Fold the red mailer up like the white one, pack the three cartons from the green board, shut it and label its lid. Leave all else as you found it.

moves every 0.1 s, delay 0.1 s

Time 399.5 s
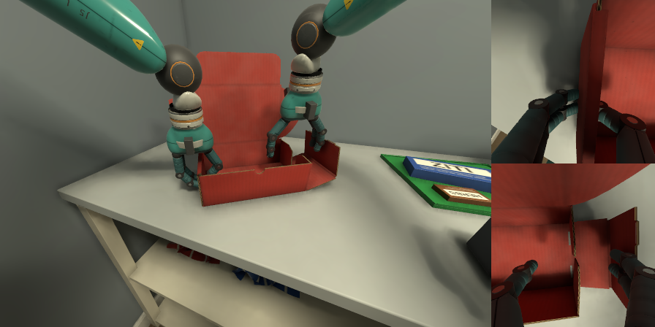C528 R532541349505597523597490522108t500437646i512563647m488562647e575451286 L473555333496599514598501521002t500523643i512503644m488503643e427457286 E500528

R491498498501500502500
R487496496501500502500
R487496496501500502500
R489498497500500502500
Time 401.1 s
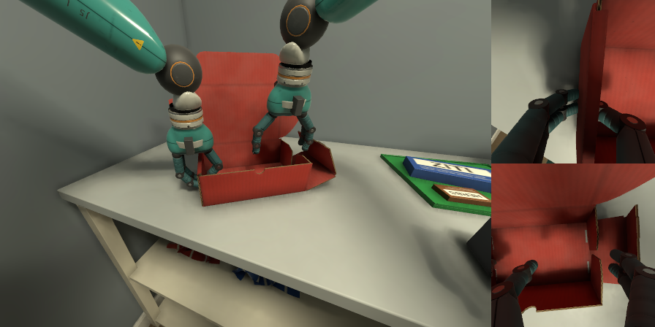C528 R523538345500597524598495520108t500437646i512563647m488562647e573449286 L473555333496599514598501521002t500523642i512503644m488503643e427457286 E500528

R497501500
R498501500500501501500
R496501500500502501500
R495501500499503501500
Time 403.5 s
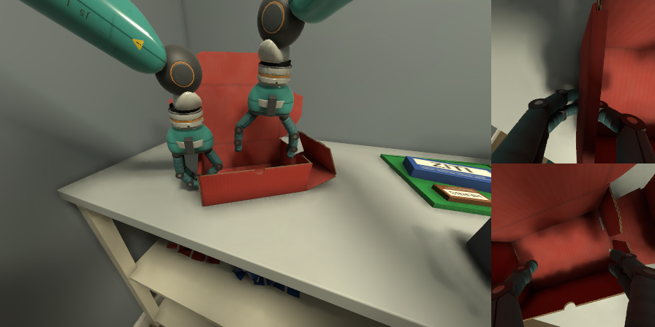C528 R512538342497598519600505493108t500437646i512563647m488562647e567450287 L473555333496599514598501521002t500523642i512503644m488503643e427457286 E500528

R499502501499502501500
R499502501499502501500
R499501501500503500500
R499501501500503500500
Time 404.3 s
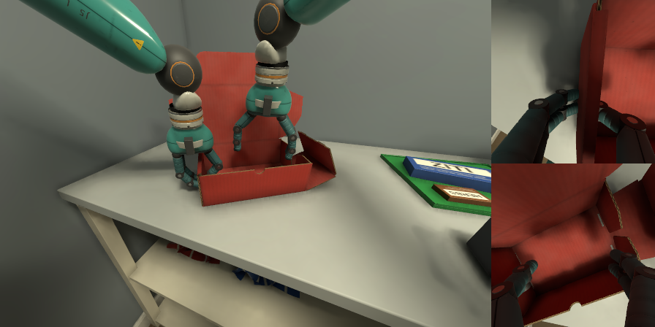C528 R512538342497598518599506485108t500437646i512563647m488562647e566451287 L473555333496599514598501521002t500523642i512503644m488503643e427457286 E500528

R499502502499503500500
R499502502499504500500
R499502501499503500500
R499502501499503501500
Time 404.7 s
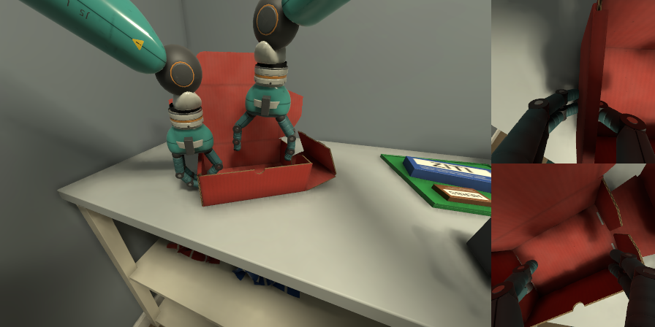C528 R511539342498599517598506480108t500437646i512563647m488562647e565452287 L473555333496599514598501521002t500523642i512503644m488503643e427457286 E500528

R499502502499504501500e497498500
R499502502499504500500
R499501502500503500500
R499501502500503500500
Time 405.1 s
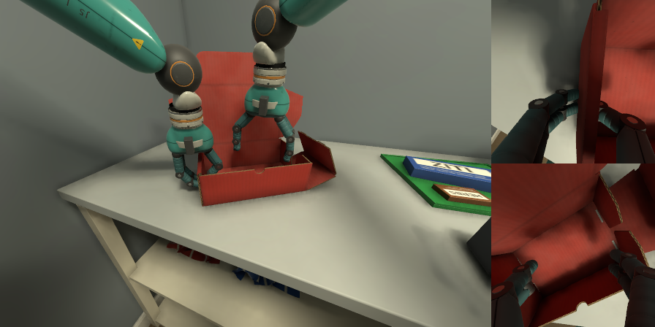C528 R511539342498599516597506475108t500437646i512563647m488562647e564451288 L473555333496599514598501521002t500523642i512503644m488503643e427457286 E500528

R500502501499504501500
R499502501499504501500
R499502502499504500500
R499502502499504500500
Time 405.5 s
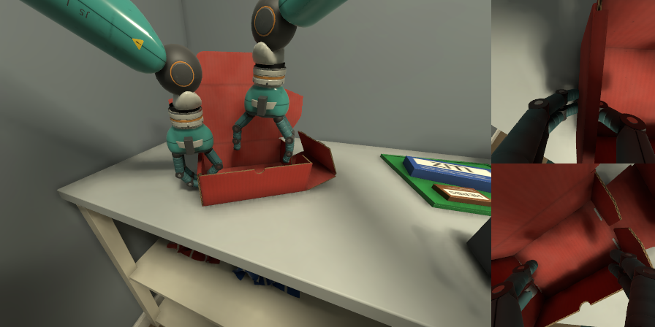C528 R511539342498599516595507470108t500437646i512563647m488562647e563451288 L473555333496599514598501521002t500523642i512503644m488503643e427457286 E500528

R499503501499505501500
R499503501499505501500
R499502502498505500500
R499502502498506500500
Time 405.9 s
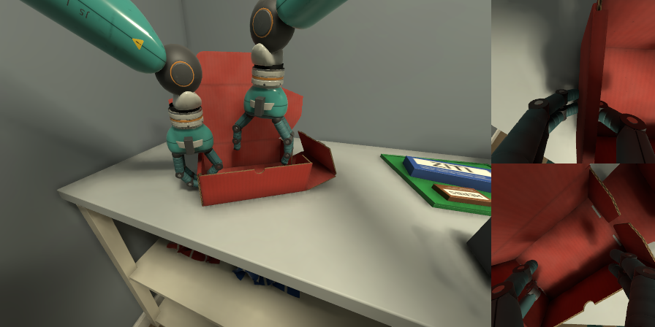C528 R510540342498599514592507462108t500437646i512563647m488562647e562452288 L473555333496599514598501521002t500523642i512503644m488503643e427457286 E500528

R498502502499506501500
R499502502499505501500
R499502502499506501500
R499503502499506501500
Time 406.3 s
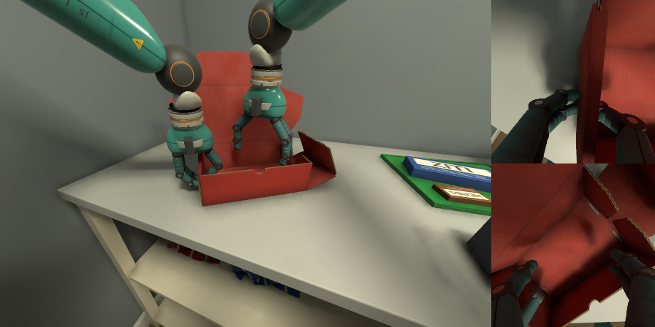C528 R510540342498599513588508454108t500437646i512563647m488562647e561453288 L473555333496599514598501521002t500523642i512503644m488503643e427457286 E500528

R499503502499506500500
R499502501498505500500
R499501501499504501500
R499502501499503501500
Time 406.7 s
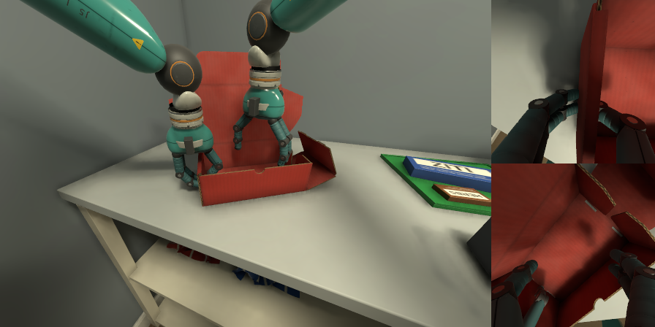C528 R509540342498599512585508447108t500437646i512563647m488562647e560453288 L473555333496599514598501521002t500523642i512503644m488503643e427457286 E500528

R499502502499502500500
R499502502499502500500
R500502501500502500500
R500502501500502500500
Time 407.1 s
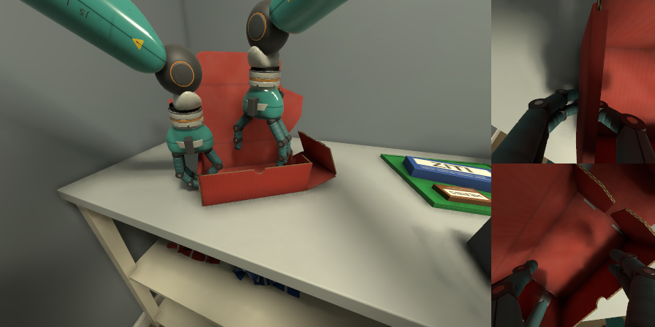C528 R509541342498599511583508444108t500437646i512563647m488562647e560454288 L473555333496599514598501521002t500523642i512503644m488503643e427457286 E500528

hold
hold
hold
R500501502499501500500
hold
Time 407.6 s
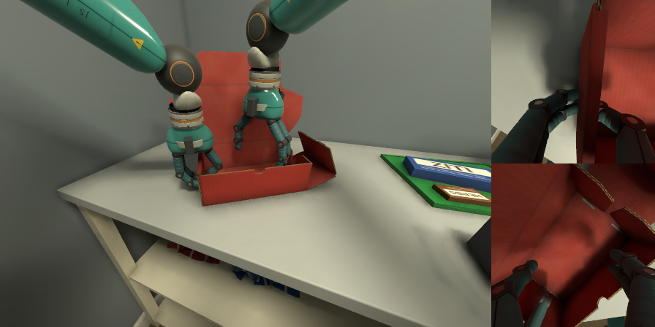C528 R509541342499599511582507443108t500437646i512563647m488562647e559454288 L473555333496599514598501521002t500523642i512503644m488503643e427457286 E500528

R499502502500502500500
R499502501500502500500
R499502501499502500500
R500501502499502500500
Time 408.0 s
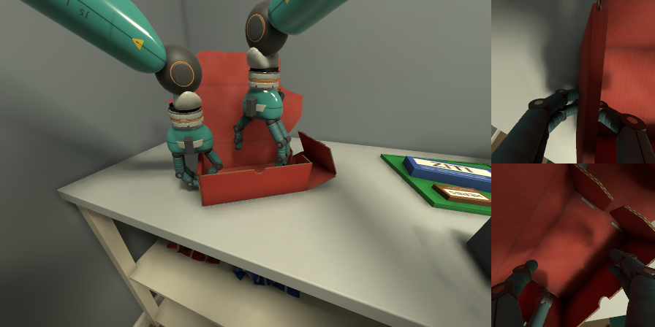C528 R509541342499599510581507441108t500437646i512563647m488562647e559454288 L473555333496599514598501521002t500523642i512503644m488503643e427457286 E500528

R500502502500502501500
R500502502500502501500
R500502501499502500500
hold
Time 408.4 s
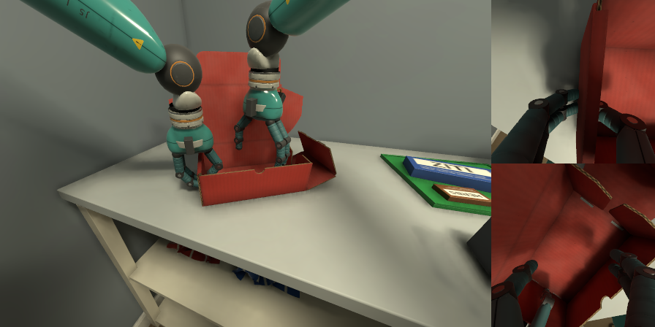C528 R509541343498599510578507438108t500437646i512563647m488562647e559454288 L473555333496599514598501521002t500523642i512503644m488503643e427457286 E500528

R499501501499502500500
R499502502
R499502502500502500500
R500502501500502500500
